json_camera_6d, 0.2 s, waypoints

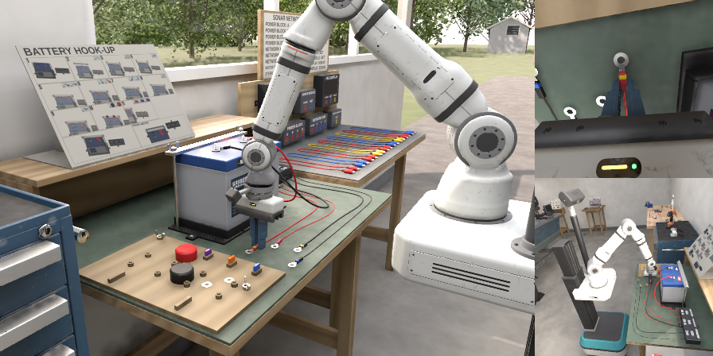R -21 157 1101, -1 96 30, -82 -18 54, 8. Base. Camera 487, 1 -96 -30
{"arm": {"position": [-0.021, 0.157, 1.101], "rotation": [-0.573, 0.234, -0.785, -0.819, -0.180, 0.544], "gripper": 0.008}, "base": [0.000, 0.000, 0.000]}

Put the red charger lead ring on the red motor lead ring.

{"arm": {"position": [-0.020, 0.153, 1.100], "rotation": [-0.584, 0.233, -0.778, -0.812, -0.184, 0.554], "gripper": 0.000}, "base": [0.000, 0.000, -0.001]}
